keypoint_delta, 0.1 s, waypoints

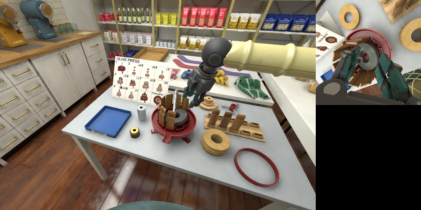R 151 354 465, -12 96 26, 34 28 -90, 47. Head 11 40. Camera 1354, 0 64 77, 100 0 0

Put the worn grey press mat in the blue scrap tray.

R487540490500498506563492535 E501500
